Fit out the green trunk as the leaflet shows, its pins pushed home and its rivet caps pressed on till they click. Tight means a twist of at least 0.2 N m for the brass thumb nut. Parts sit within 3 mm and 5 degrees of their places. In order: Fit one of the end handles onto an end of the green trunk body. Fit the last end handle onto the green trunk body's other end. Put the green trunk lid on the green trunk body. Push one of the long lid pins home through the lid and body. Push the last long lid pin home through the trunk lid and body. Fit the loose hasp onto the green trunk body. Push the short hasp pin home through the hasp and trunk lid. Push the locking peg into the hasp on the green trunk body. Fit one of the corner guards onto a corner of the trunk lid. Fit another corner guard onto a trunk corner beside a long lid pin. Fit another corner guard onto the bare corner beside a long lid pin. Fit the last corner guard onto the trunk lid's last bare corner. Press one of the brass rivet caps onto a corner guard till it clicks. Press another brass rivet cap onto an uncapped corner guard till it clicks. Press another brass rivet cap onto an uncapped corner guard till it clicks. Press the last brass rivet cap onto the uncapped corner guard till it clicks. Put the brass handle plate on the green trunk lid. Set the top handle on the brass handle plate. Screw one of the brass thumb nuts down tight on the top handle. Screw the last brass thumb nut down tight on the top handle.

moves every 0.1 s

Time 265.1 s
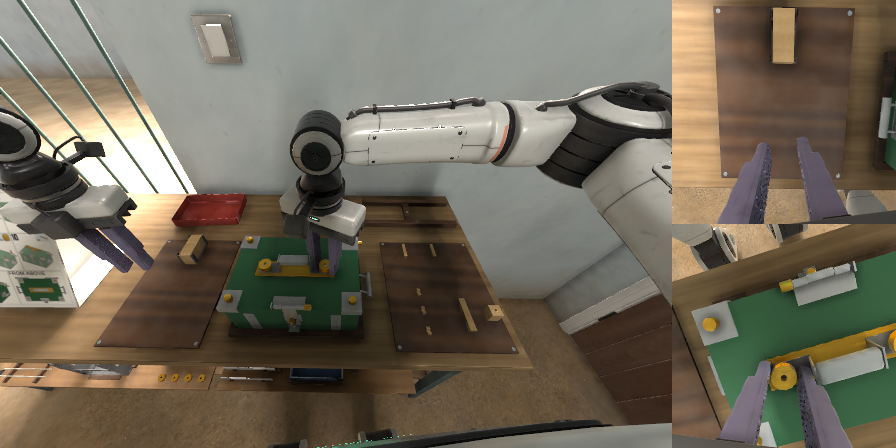C545 R494602317500600500406500535029e569530309 L402597315500600499599500514028e367538249 E494546

R500500500500444500500
R500500501500444500500e501501500
R500500500501444500500
R500500500501444500500
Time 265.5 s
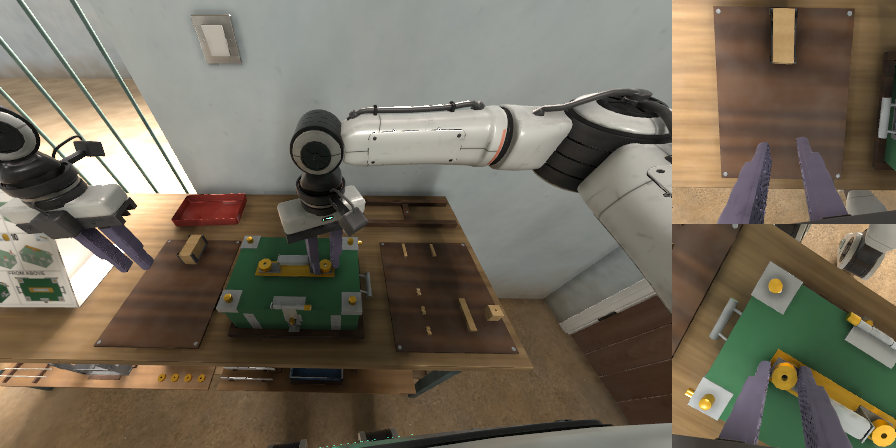C545 R494602317500600500412500453029e569531309 L402597315500600499599500514028e367538249 E494546

R500500500500448500471
R500500500500467500500
R500500500500488500500
hold
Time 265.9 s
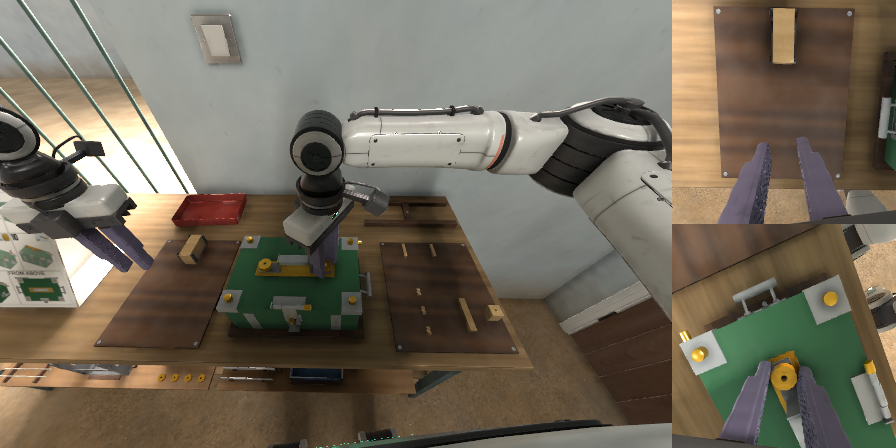C545 R494602317500600500446500416029e569533310 L402597315500600499599500514028e367538249 E494546

hold
hold
hold
hold
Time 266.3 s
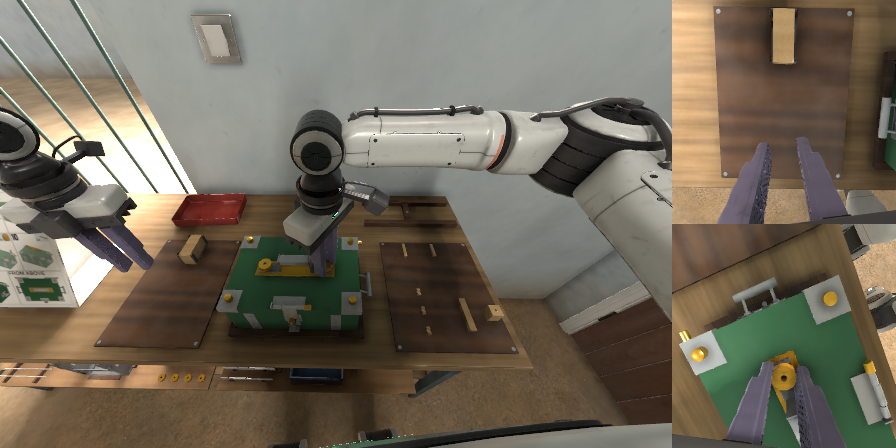C545 R494602317500600500446500416023e569533310 L402597315500600499599500514028e367538249 E494546

hold
hold
R500500500500523500500e498496500
R500500500500546500500
R500500500500554500500e498496500
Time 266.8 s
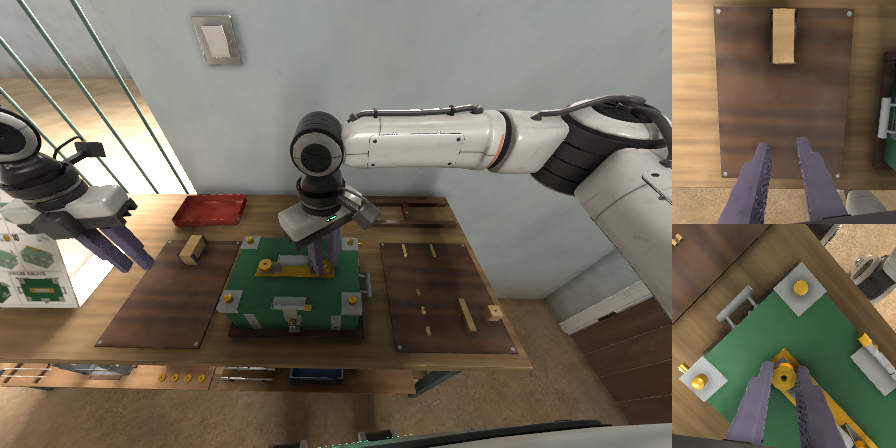C545 R494602317500600500415500447023e569532310 L402597315500600499599500514028e367538249 E494546

R500500500500554500500
R500500500500555500500e500494499
R500500500500555500500
R500500500500555500500
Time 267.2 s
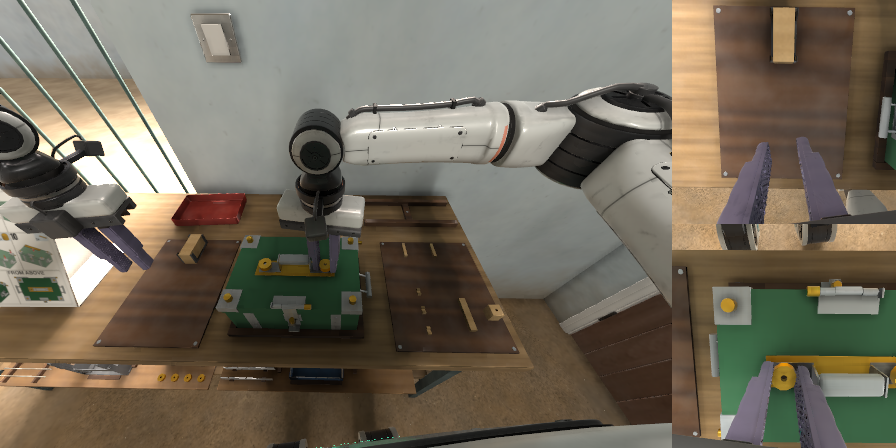C545 R494602317500600500404500526023e569530309 L402596315500600499599500514028e367538249 E494546

R500500500500555500500
R500500500500554500500e499496500
R500500500500554501500
R500500500500555501500e500493499
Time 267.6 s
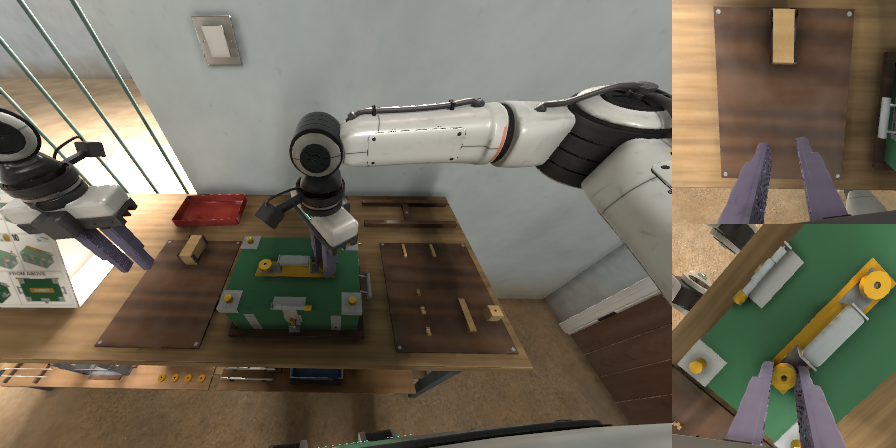C545 R494602317500600500454500589023e569529309 L402597315500600499599500514028e367538249 E494546

R500500500500555500500
R500500500500555500500
R500500500500555500500e501494499
R500500500500554500500
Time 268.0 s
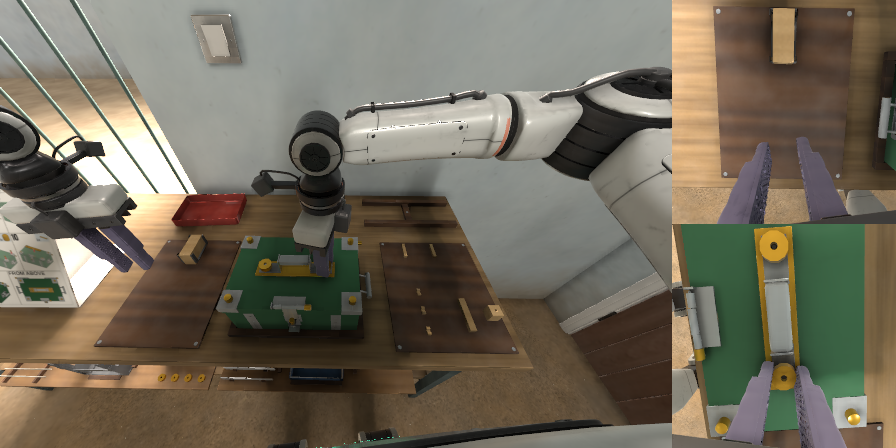C545 R494602317500600500534500594023e568526309 L402597315500600499599500514028e367538249 E494546

R500500500500554500500
R500500500500555501500e500494499
R500500500500555501500
R500500500500555500500
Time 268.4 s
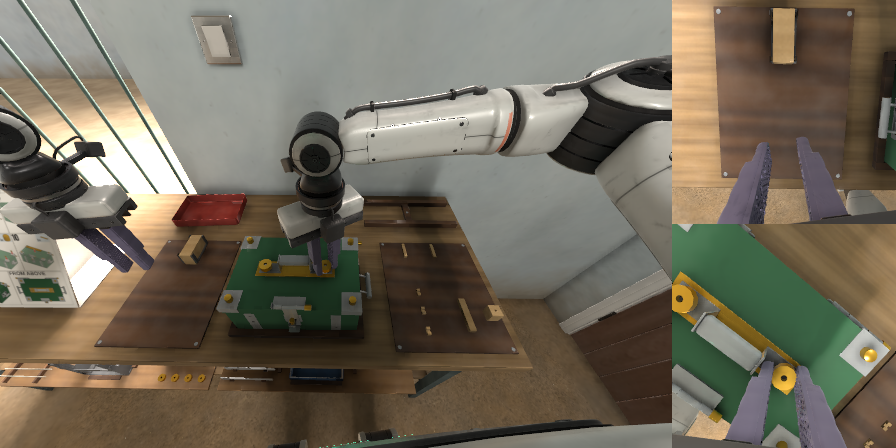C545 R494602317500600500592500539023e568524309 L402597315500600499599500514028e367538249 E494546

R500500500500553500500e498495499
R500500500500543501500
R500500500500534501500
R500500500500529500500e499495499
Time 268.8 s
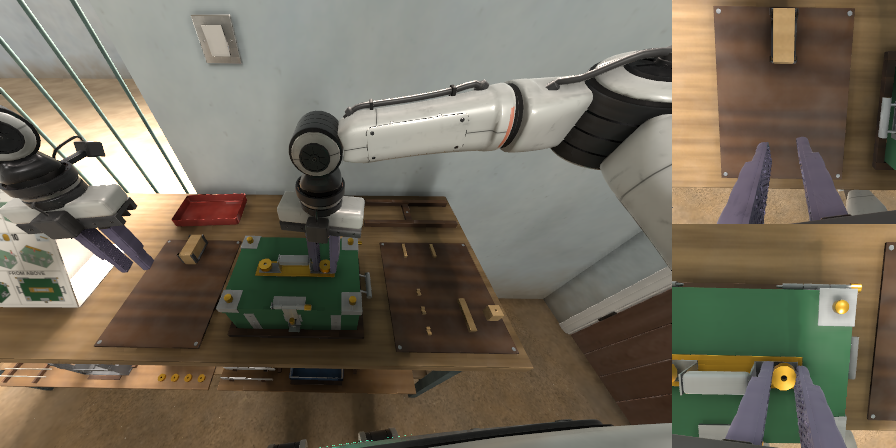C545 R494602317500600500598500480023e568523308 L402597315500600499599500514028e367538249 E494546

R500500500500526500500
R500500500500517500500
hold
hold
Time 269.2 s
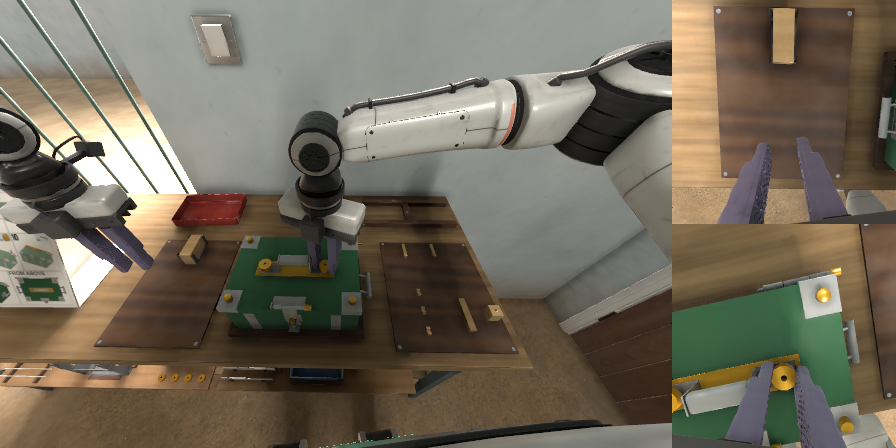C545 R494602317500600500593500462023e567521308 L402597315500600499599500514028e367538249 E494546

R500500500500502500510
R500500500500502500509
hold
hold
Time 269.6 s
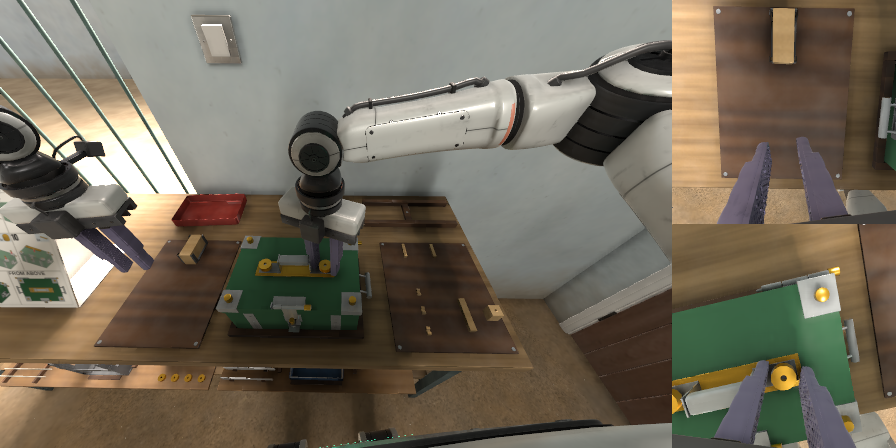C545 R494602317500600500592500461033e567521308 L402597315500600499599500514028e367538249 E494546

R500499500
R499491500
R501481500
R505473500
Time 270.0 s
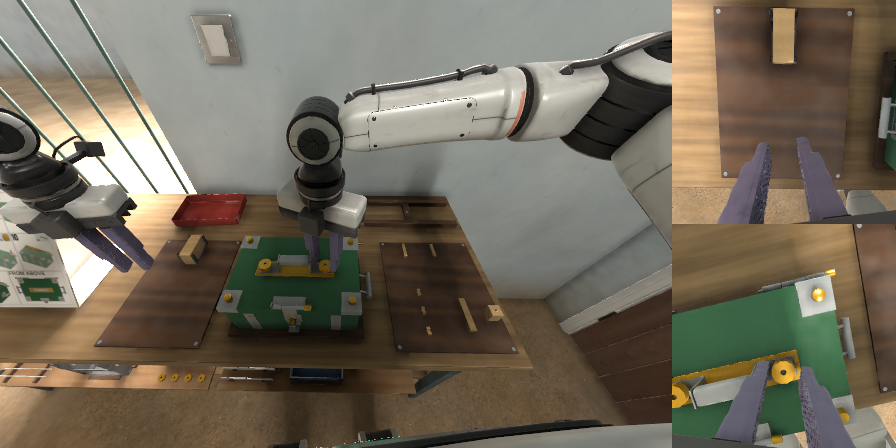C545 R495597317500600500592500461032e568520307 L402597315500600499599500514028e367538249 E494546

R513468500500500500528e515483493
R527467499e527482490
R539468499e539486487
R546474499e543492485
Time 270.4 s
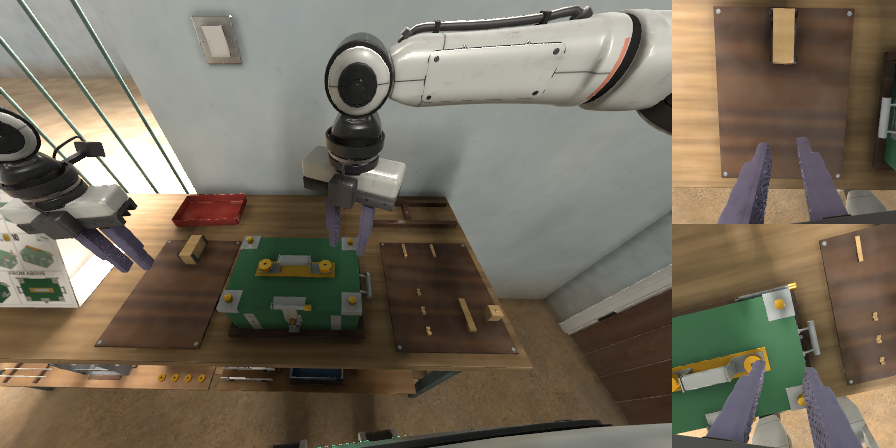C545 R508583317500600501592500461051e579513303 L402597315500600499599500514028e367538249 E494546

R545482499e541496484
R535490499
R525496499
R513499499
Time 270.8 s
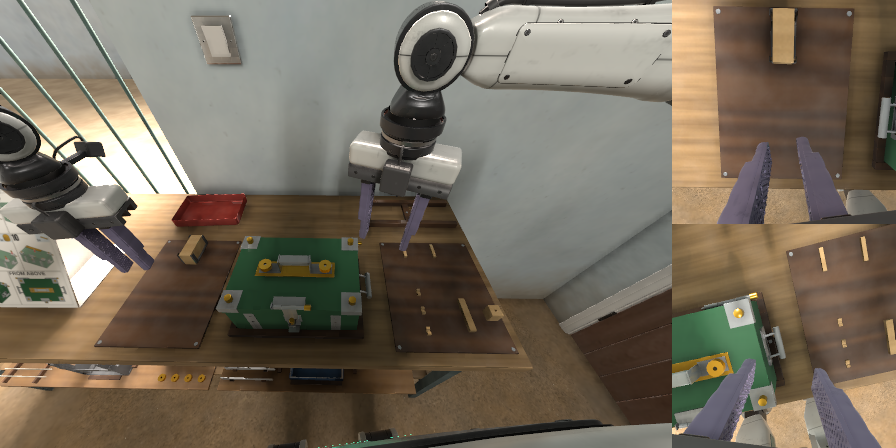C545 R521579316500600500592500461060e594512297 L402597315500600499599500514028e367538249 E494546

hold
hold
hold
hold
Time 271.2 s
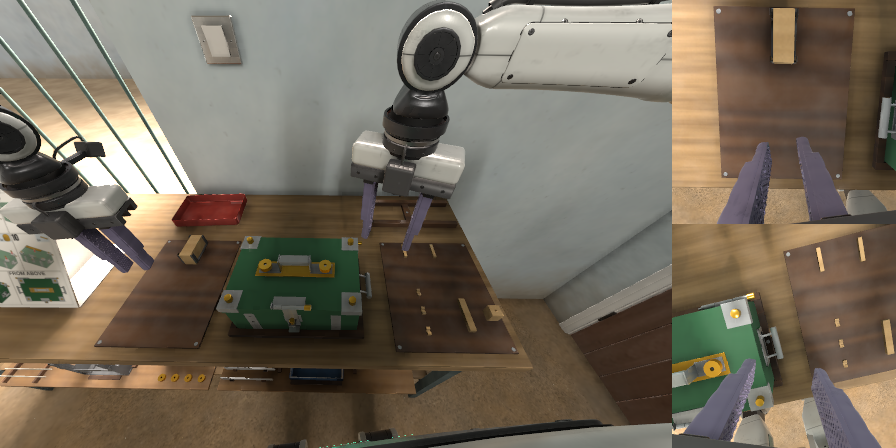C545 R522579316500600500592500461060e594512297 L402597315500600499599500514028e367538249 E494546

hold
hold
hold
hold
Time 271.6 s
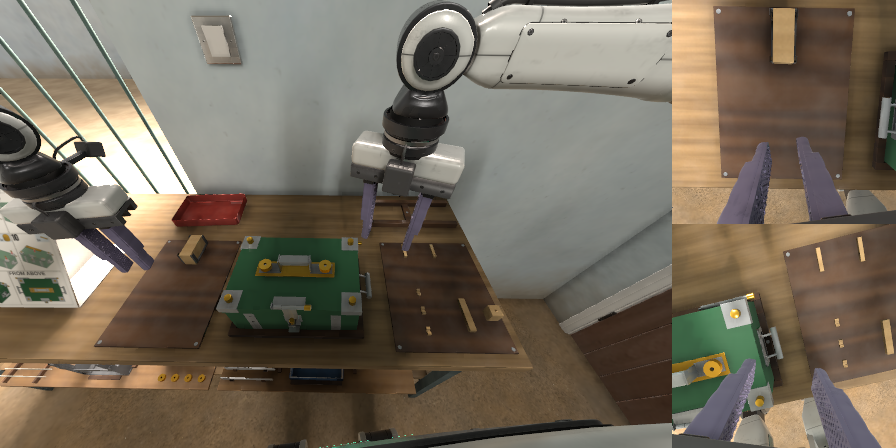C545 R522579316500600500592500461060e594512297 L402597315500600499599500514028e367538249 E494546

hold
hold
hold
hold
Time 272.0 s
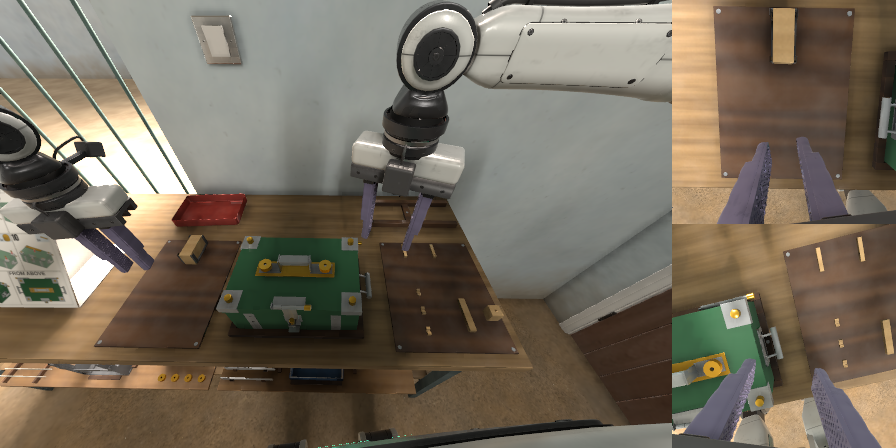C545 R522579316500600500592500461060e594512297 L402597315500600499599500514028e367538249 E494546

done
